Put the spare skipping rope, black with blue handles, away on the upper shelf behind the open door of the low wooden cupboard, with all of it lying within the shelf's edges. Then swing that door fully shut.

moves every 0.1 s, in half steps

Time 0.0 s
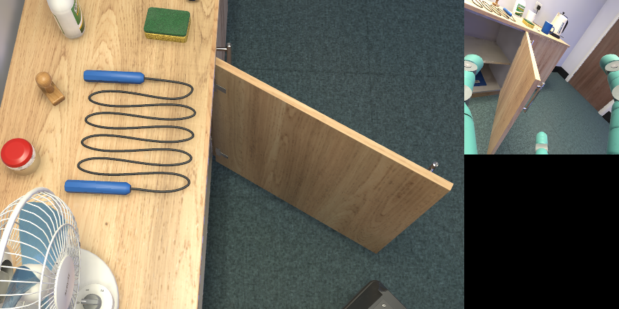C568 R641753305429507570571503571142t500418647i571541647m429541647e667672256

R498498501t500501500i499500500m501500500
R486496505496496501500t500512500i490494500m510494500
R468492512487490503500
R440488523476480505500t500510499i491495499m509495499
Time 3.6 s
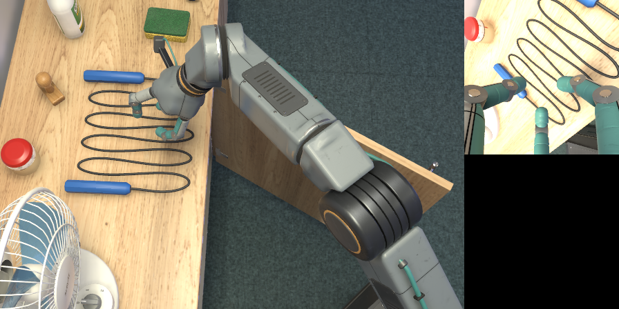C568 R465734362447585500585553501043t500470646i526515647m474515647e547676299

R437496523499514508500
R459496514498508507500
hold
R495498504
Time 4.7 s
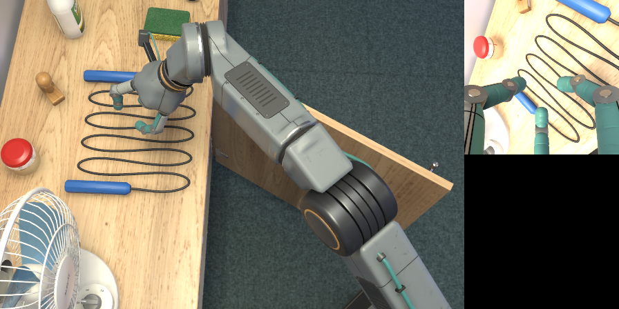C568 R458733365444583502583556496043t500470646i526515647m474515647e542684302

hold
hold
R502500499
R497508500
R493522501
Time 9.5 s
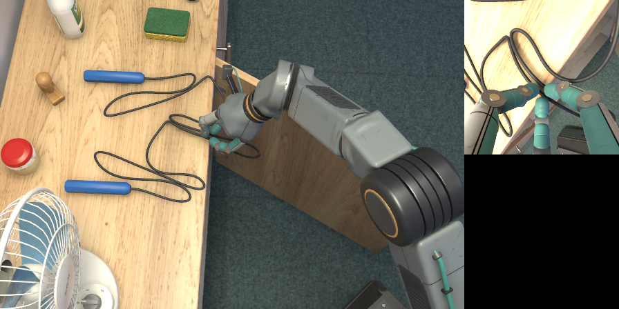C568 R493761364444583503583556496009t500488647i510506647m489507647e560670302

R513498499i501500500m500499500
Ri500497500m501497499
Ri499497499m502496498
hold
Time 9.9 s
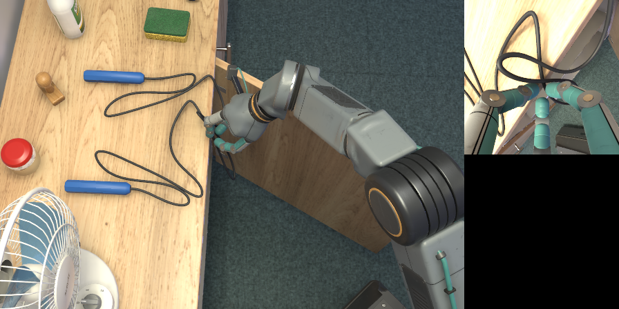C568 R495762364444583503583556496010t500488647i511507647m489507647e561670302

hold
Ri500499500
R499500498i500499500
hold
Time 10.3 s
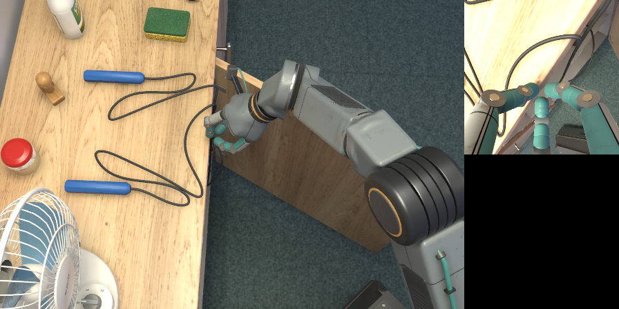C568 R495762364444583503583556496008t500488647i511506647m490506646e561670302

hold
hold
hold
hold
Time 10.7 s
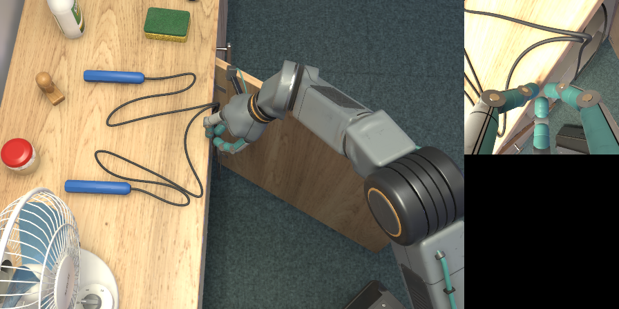C568 R495762364444583503583556496008t500488647i511506647m490506646e561670302

hold
hold
hold
hold
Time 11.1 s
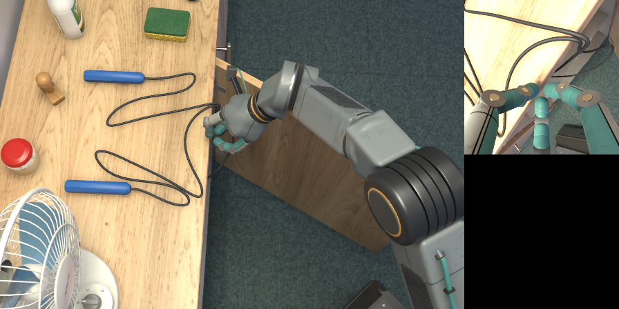C568 R495762364444583503583556496008t500488647i511506647m490506646e561670302

hold
hold
hold
hold
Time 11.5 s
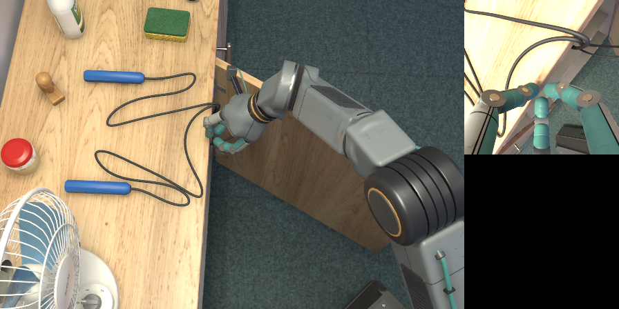C568 R495762364444583503583556496008t500488647i511506647m490506646e561670302

hold
hold
hold
hold
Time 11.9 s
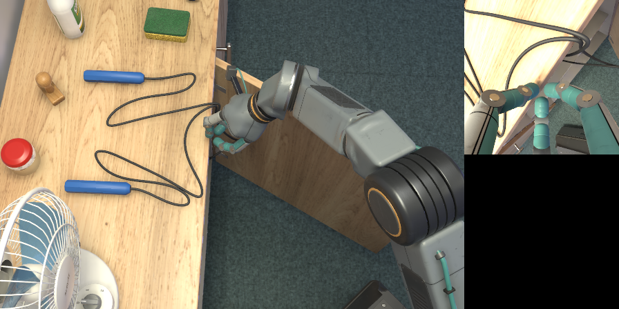C568 R495762364444583503583556496008t500488647i511506647m490506646e561670302

hold
hold
hold
hold
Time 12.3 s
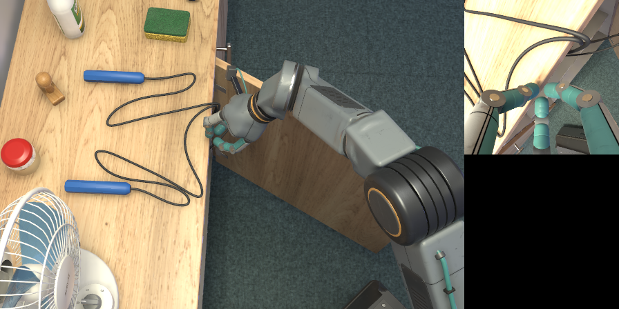C568 R495762364444583503583556496008t500488647i511506647m490506646e561670302

hold
hold
hold
hold
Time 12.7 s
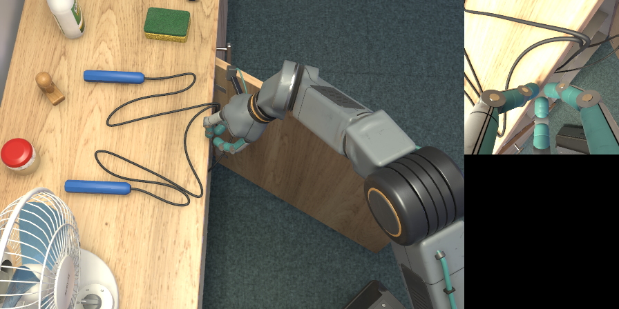C568 R495762364444583503583556496008t500488647i511506647m490506646e561670302

hold
hold
hold
hold
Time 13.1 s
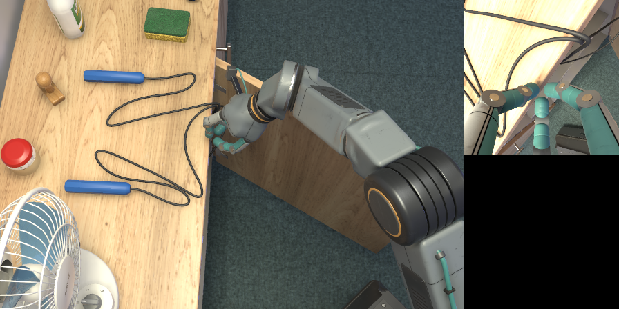C568 R495762364444583503583556496008t500488647i511506647m490506646e561670302

hold
hold
hold
hold
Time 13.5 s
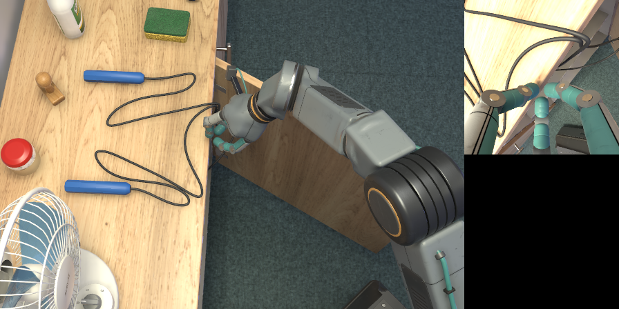C568 R495762364444583503583556496008t500488647i511506647m490506646e561670302

hold
hold
hold
hold
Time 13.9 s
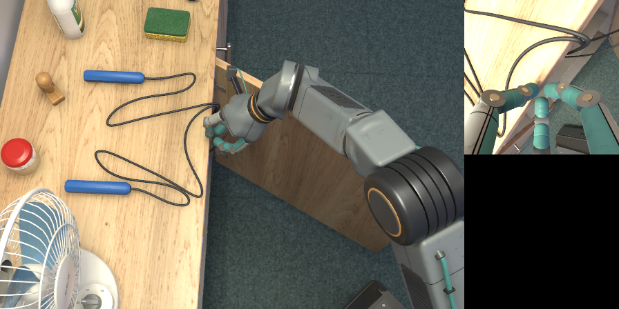C568 R495762364444583503583556496008t500488647i511506647m490506646e561670302

hold
hold
hold
hold
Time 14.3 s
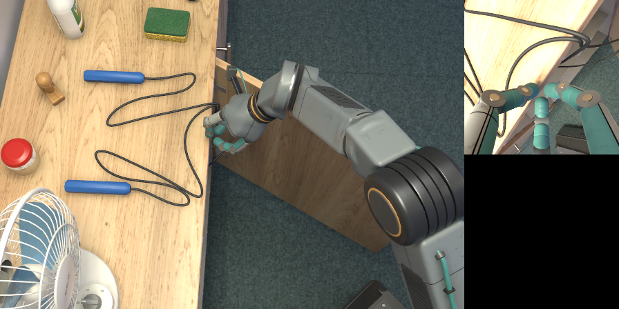C568 R495762364444583503583556496008t500488647i511506647m490506646e561670302

hold
hold
hold
hold
R500496500t500499500i501501500m499500500
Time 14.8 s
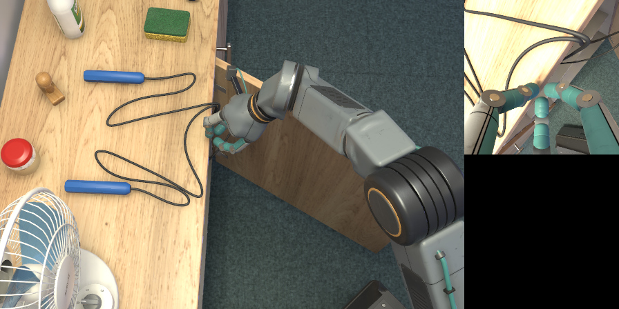C568 R495762364444583503583556496008t500488647i511506647m490506646e561670302

R497490497t500487500i511507500m489506500
R492480494501502502500t500475500i521512500m478512500
R481460487t500477500i520511500m480512500
R469442482501500504500
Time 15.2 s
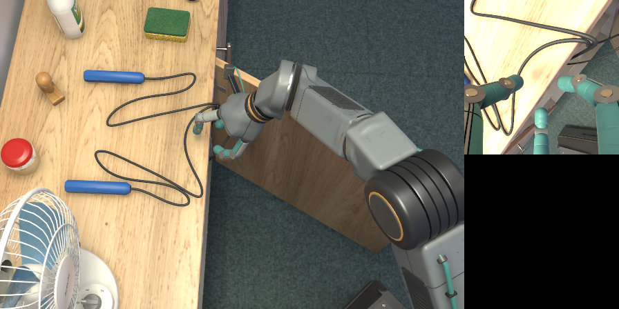C568 R493758363444583503582556495052t500464647i529517647m471517646e561669300

R456432474501500507500
R446436468499500508500
R428450457499500511500i501501500
R414466447501500513500
